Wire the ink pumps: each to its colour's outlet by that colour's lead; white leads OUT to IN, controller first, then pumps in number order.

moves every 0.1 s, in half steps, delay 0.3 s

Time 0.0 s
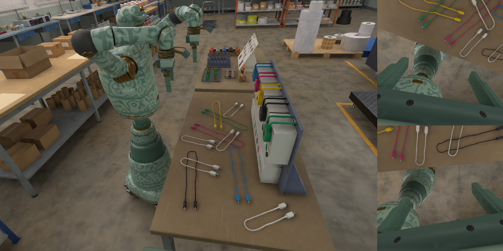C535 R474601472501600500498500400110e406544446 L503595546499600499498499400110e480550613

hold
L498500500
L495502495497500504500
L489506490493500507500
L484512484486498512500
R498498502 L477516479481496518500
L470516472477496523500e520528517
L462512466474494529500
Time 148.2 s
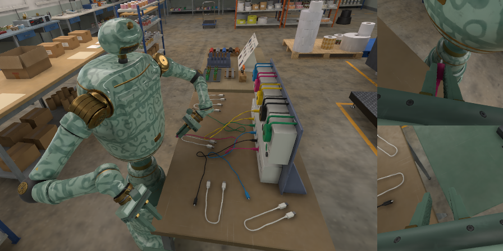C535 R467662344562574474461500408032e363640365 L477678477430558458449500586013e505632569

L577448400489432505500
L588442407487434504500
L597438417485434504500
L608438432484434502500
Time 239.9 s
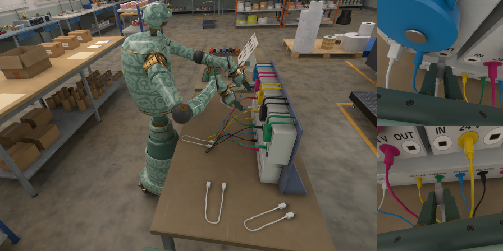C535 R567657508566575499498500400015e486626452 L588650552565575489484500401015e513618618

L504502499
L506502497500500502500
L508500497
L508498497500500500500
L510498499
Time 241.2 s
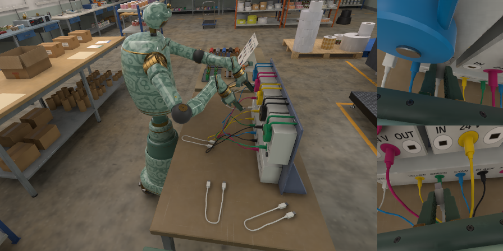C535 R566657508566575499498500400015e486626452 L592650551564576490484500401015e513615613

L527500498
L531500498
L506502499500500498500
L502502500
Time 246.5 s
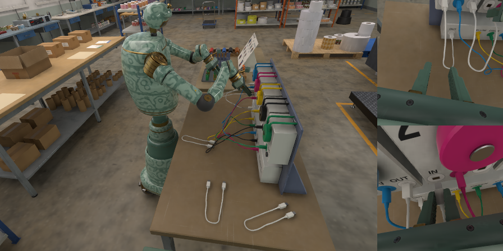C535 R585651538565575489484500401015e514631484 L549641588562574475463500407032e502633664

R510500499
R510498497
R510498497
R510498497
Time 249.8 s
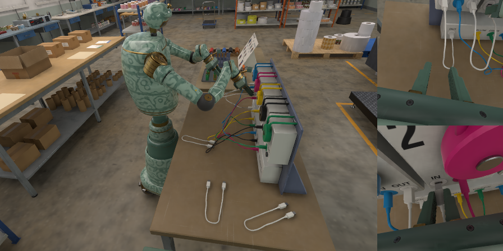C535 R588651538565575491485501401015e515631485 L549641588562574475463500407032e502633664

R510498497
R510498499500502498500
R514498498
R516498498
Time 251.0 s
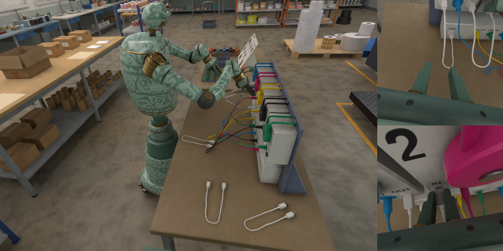C535 R590651538563577490484500401015e516630487 L548641588563574475462500407032e502633664

hold
R508500499498498498500
hold
hold
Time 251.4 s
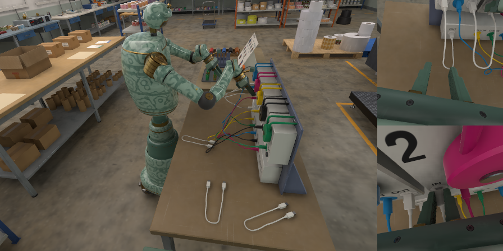C535 R590651538563577490484500401015e516630487 L549641588562574475463500407032e502633664

R510498497499500496500
R514498498
R519498497
R523498495
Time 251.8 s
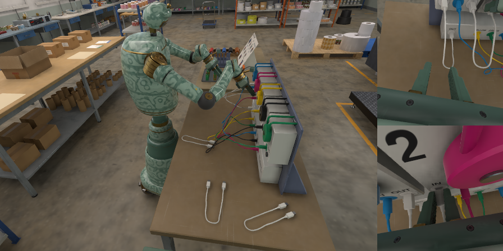C535 R590651538563577490484500401015e516630487 L549641588562574475463500407032e502633664

R527498496
R531498494
R535498493
R540498491
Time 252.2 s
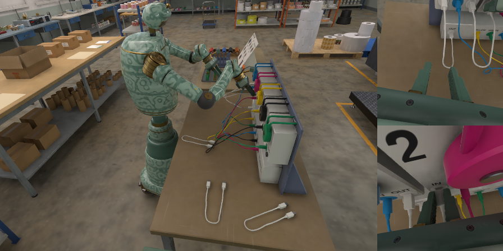C535 R590651538563577490484500401015e516630487 L548641588563574475462500407032e502633664

R535498493
hold
hold
R531498494499500494517
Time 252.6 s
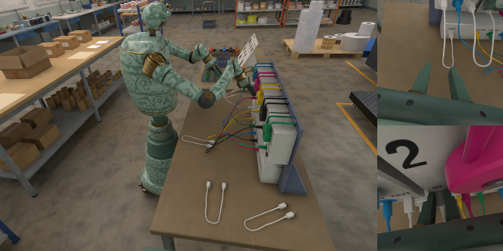C535 R591651538563577490484499401015e516630488 L548641588563574475462500407032e502633664

R519498495499500496500
R509498493498500500500
R502494486 L502500498502496502500
R497488490 L492494501501488504500
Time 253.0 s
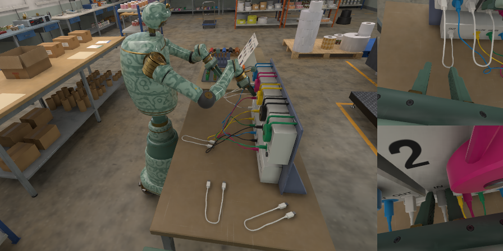C535 R592650539563577491485500401031e517630488 L548641588563574475463500407032e502633664

R483474494 L480484513503474508500
R463460503 L468478526504460513500
R438456511 L458472539504448517500e545402498
R417460515e498492486 L457470548503444519500e546350521
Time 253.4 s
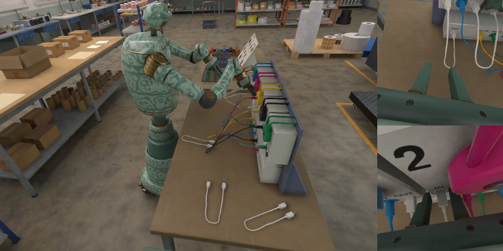C535 R591649538562578490484499401032e517630488 L548641589562576479468500405032e503632664

R402476506 L460472569502450514500e522342542
R398500496500498498500 L466480586501462510500e491386563
R411540485500496498500 L480490598499482504500e462464586
R430576478498494498500 L497498609500502498500e433528602
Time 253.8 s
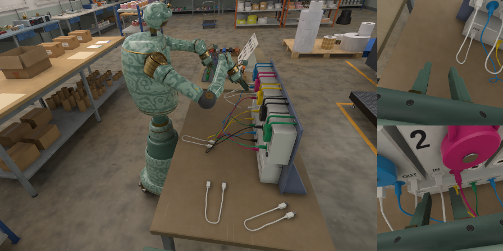C535 R577641540563577490485499401032e516629485 L540635597556583501503500400032e511614664

R448604479498496498500 L514506613501516492500e406570612
R460614482498496498500 L523510612500522488500
R466612483 L525516613500526486500
R474596486500498498500 L527518611500526484500e357548585
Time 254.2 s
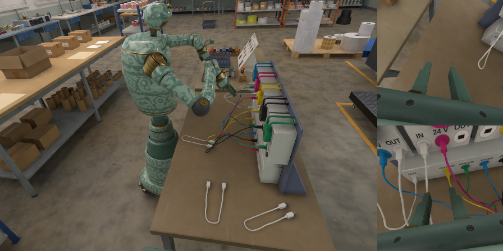C535 R561651536565575492488499401032e508633476 L537634617556583506511499401032e504603681

R483566492500498498500 L525520611500526484500e356516573
R491536495 L521526610500524484500e360480563
R496514497 L509532608500516486500e371448553
R498504500 L493536604499508490500
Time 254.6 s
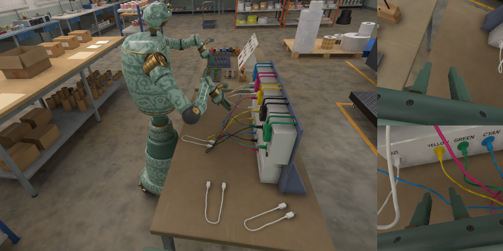C535 R555673533566574492489499401032e496640470 L542637640564577495493499400032e477617701

L471544593499496496500
L450552582500486500500
L433558573500478502500
L422560566499474504500
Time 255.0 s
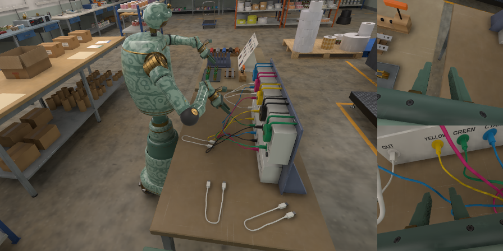C535 R554676533567574493490500401032e494641468 L543644663569571489483500401032e451608712

L421556556499474504500
L429550547501476504500
L451534532501484504500
L473518516500490502500
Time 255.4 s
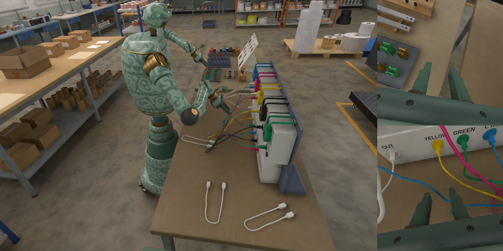C535 R554676533566574493490500401032e494641468 L529656677569573499499500400032e437590714

L491506507500496502500
hold
hold
L498500500
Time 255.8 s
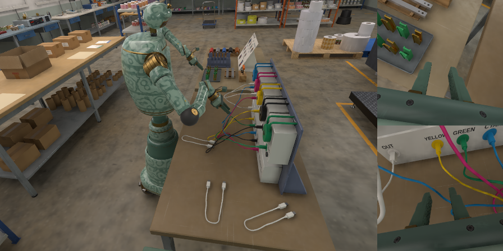C535 R554676533566574493490499401032e494641468 L520662683567574506510499400032e433583713

hold
hold
B499500499
B496495493
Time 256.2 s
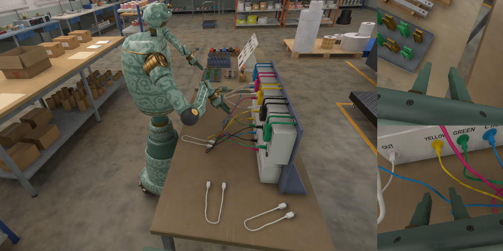C535 R554676533566574493490499401032e494641468 L520663683567574506510500400032e433583713

B491487481
B485478467
B479471457
B475467451
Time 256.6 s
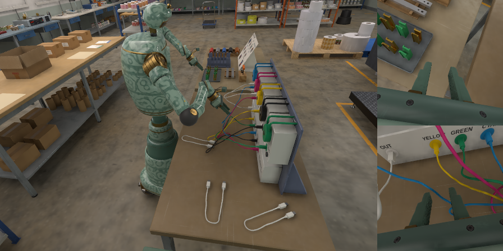C535 R553676531566574491488499401032e493641467 L521663681567574505508499400032e433583712

B474466449
B476467451
B479471457
B484478466
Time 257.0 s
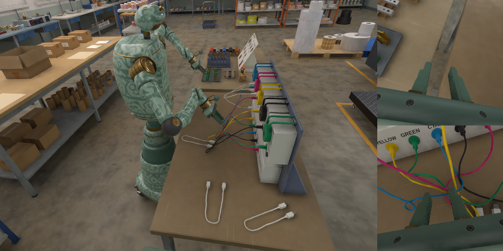C535 R538676502565574483476500403032e473641450 L525662656567574497495500400032e442583700

B490486479
hold
hold
hold
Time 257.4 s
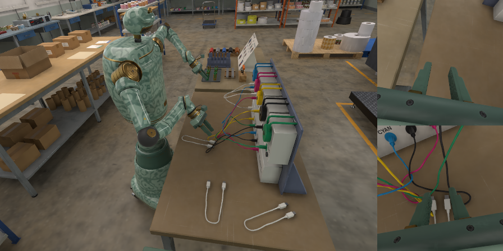C535 R521676479563574476465500406032e449641433 L527662633566574489484500401032e450583685

hold
hold
hold
hold
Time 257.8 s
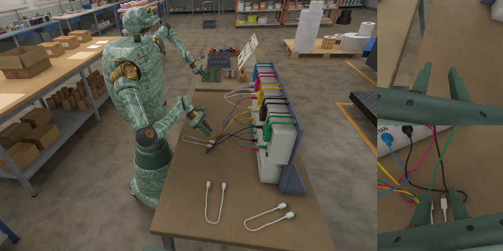C535 R521676479562574476464499407032e446641432 L527663632566574489483500401032e450583684

R500506502
R498518500
R496542499
R496562501
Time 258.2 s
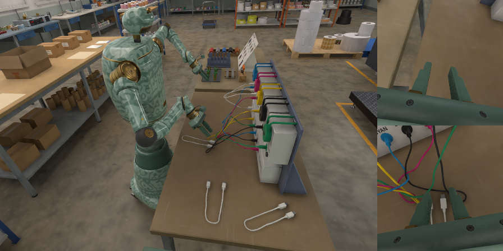C535 R521676479562574476464499407032e446641432 L527663632566574489483500401032e450583684

R498568502
R498560502
R498540500
R498522500
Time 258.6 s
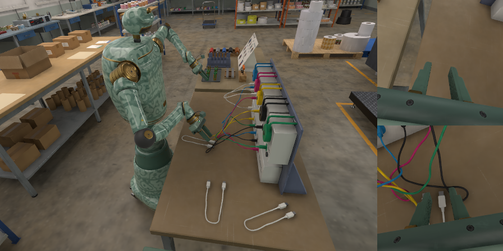C535 R520686479562574475464499407032e444643433 L527663632566574489483500401032e450583684

hold
hold
hold
hold
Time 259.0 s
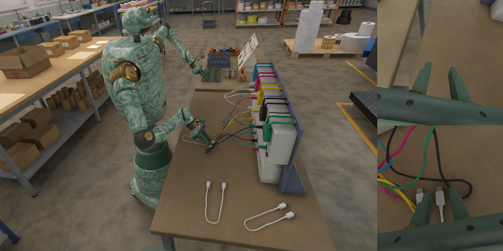C535 R520694479562574476464500407032e443646434 L527662632566574489483500401032e450583684

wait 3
R502500500500504500500
R504504503500508500500e509504507
R505510505502510500500
R505516505502512500500
R502520502
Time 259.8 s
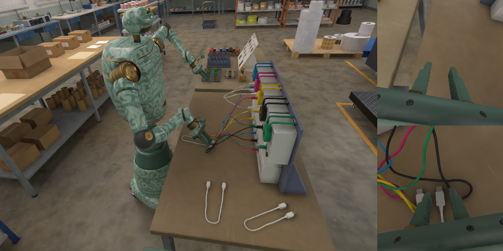C535 R521694479562574474462500407032e443646435 L527662632566574489483500401032e450583684

R500520502
R498514500
R498508500
hold
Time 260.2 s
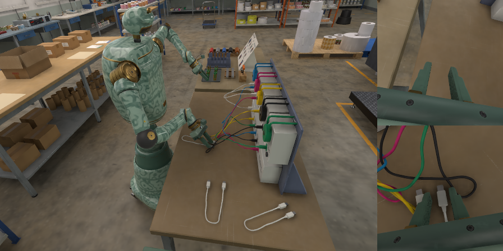C535 R522697480560575471456500410032e445648438 L527663632566574489483500401032e450583684

hold
R500498500500500500468
hold
hold
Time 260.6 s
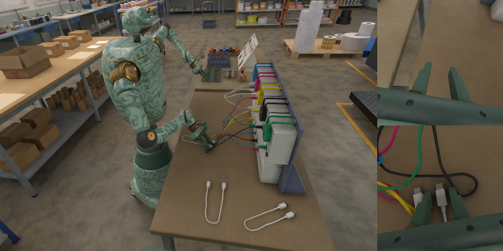C535 R521699480560575471457500410032e444649438 L527663632566574489483500401032e450583684

R500500500
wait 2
R498496502
R492490503
R473478504
R454468508
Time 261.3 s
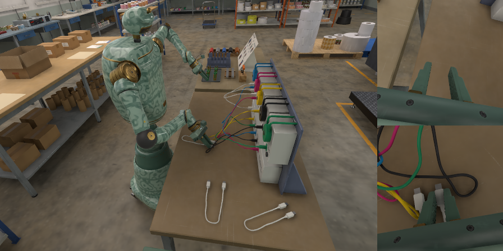C535 R521699480560575471457500410015e444649438 L527662632566574489483500401032e450583684

R438464509
R434460509e469500488
R458442496e484490484
R492418485e502484484
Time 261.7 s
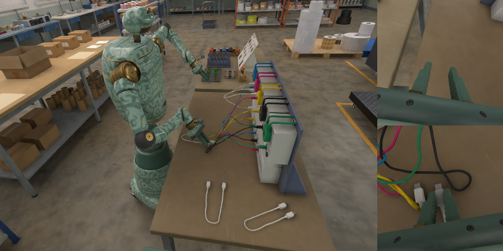C535 R516695481560575472457500410015e442649437 L527663632566574489483500401032e450583684

R520400473e518478488
R535392469500502500500e532472488
R541388467e542468490
R541388467e548464491
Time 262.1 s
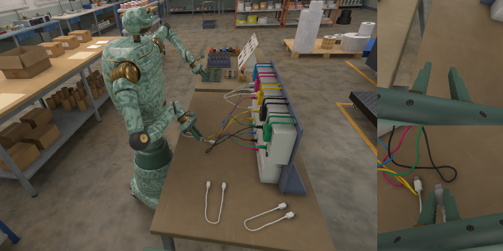C535 R508683480560575472457500410015e438647433 L527662632566574489483500401032e450583684

R541388465e550458491
R543388466e550450489
R546394462
R551396457
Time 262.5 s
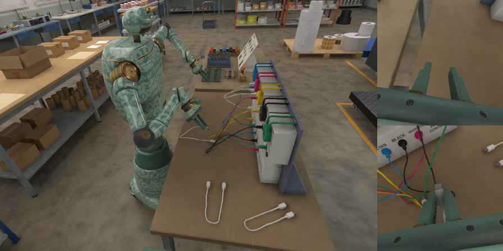C535 R515660473560575471456500410015e445641431 L527663632566574489483500401032e450583684

R555400453
R557402453
R557404452e542452506
R555404451e536440501
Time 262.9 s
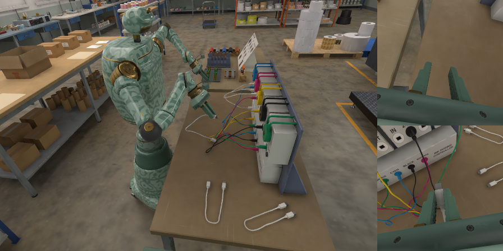C535 R525637465560575471457500410015e455629428 L527663632566574489483500401032e450583684

R553404455e534434501
R546408462500502498500e535440509
R521422491e529440508
R494438525e513428496
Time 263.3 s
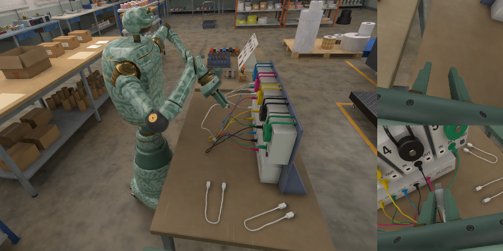C535 R537617455559575471457500410015e463617428 L527663632566574489483500401032e450583684

R467456564e500414488
R451468590e501410494
R455480607502498500500e512410512
R468488615e524406530
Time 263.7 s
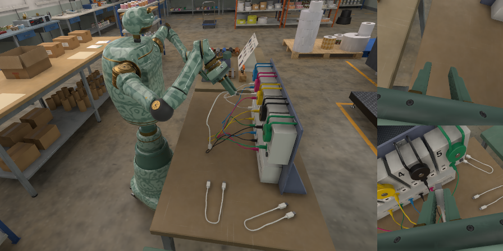C535 R542601454560575471456500410015e469604428 L527663632566574489483500401032e450583684

R481492621e535408551
R489494624e541414566
R495494624e543422581
R501496623500498500500e544438589
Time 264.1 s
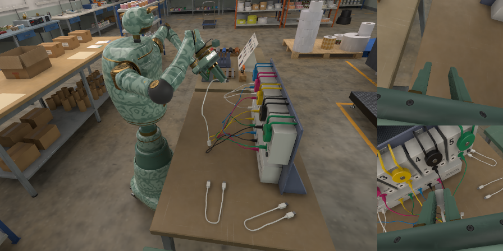C535 R534596474560574471457500410015e471584430 L527662632566574489483500401032e450583684

R507500622e545456597
R510500615e535458598
R508500576502498498500e517470563
hold
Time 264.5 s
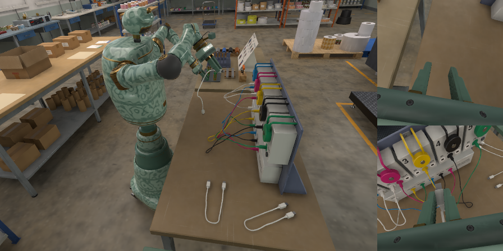C535 R532595500560575471457499410015e480567447 L527663632566574489483500401032e450583684

hold
hold
hold
hold
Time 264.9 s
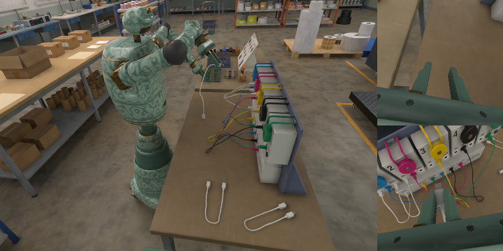C535 R533595516560574471457500410015e484561461 L527663633566574489483500401032e450583684

R499500504
hold
R500500502
hold
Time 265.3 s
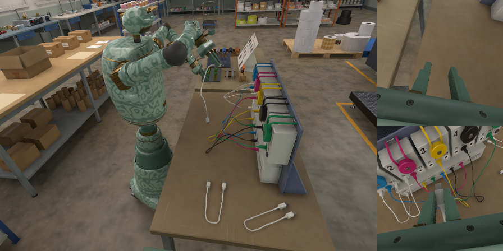C535 R533595516561574472458500409015e484562460 L527663632566574489483500401032e450583684

hold
hold
hold
R510500544
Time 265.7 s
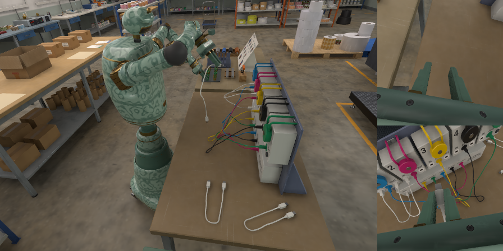C535 R534595516560575472458500409015e484561461 L527663632566574489483500401032e450583684

R521502592
R532506618498498500500e533508614
R542510617e530526615
R557516601500498498500e527542611
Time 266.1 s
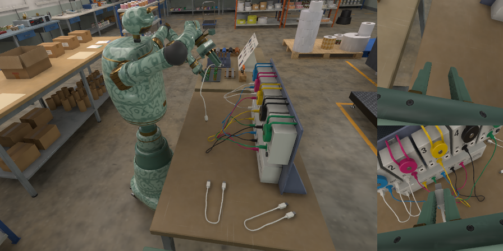C535 R534595519560575472457501409015e485561464 L527662632566574489483500401032e450583684

R567522586
R561530569
R547536551
R522542529
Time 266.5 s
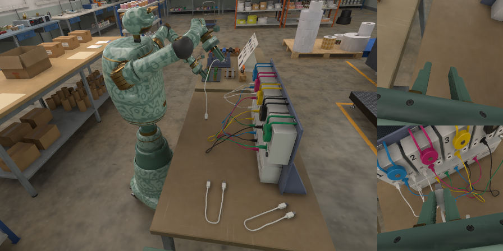C535 R543598542560575471458499409015e491565488 L527663632566574489483500401032e450583684

R498548512500498498500
R481552503
R470558500
R456564500
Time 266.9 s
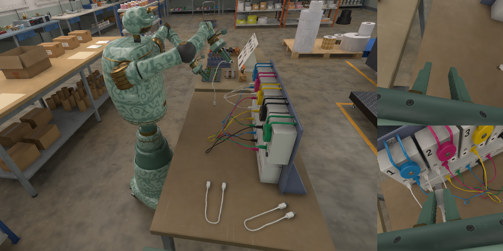C535 R553605553560575472458499409015e493574502 L527663632566574489483500401032e450583684

R444568498
R438570493
R441572490500498500500e506524483
R448580485500494502500e508536473
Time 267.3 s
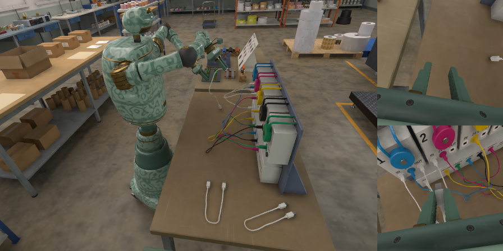C535 R547617554561574472459500409015e494578499 L527663632566574489483500401032e450583684

R455588477500490502500e508546469
R462592470500488502500e507552465
R464594467500486500500e504558458
R465594465500484500500e502562460
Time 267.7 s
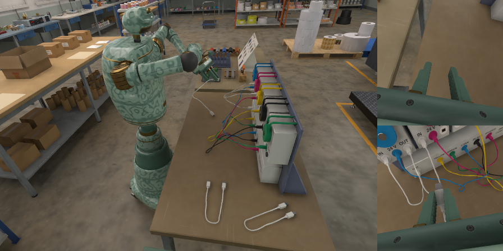C535 R535633552562574474460500408015e496583494 L527662632566574489483500401032e450583684

R465594465500484500500e498562459
R467596463500482502500e493568452
R473590462500478502500
R474592458500474500500
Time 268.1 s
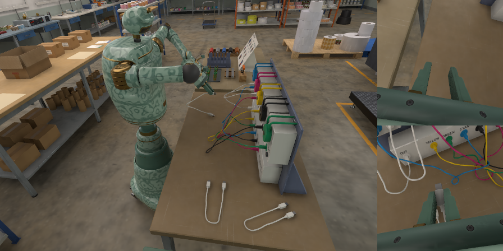C535 R527652545564574480470500405015e497595486 L527662632566574489483500401032e450583684

R476588454500474500500
R480582453500472500500
R482576453500472500500e476524438
R485562449500470502500e473512434
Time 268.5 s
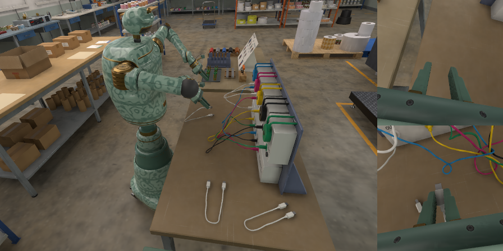C535 R521672537566574490484500401015e494608474 L527663632566574489483500401032e450583684

R487546446500470502500e462514422
R491534448500472500500e462508424
R493528452500476500500e463504434
R497516467500484500500e472502454
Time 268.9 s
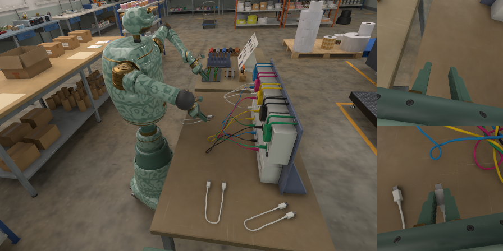C535 R518688527567574503505500400015e489615461 L527663632566574489483500401032e450583684

R499508482500490500500e480504471
Re490504488
hold
hold
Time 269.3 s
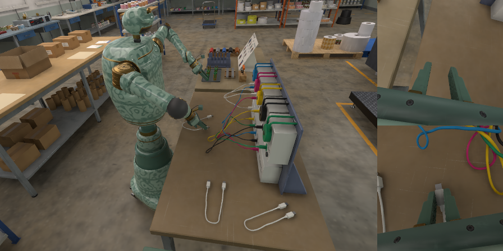C535 R517694518565574514522500402015e482616447 L527662632566574489483500401032e450583684

hold
hold
R498498500
R498496500 L500502498500498500500
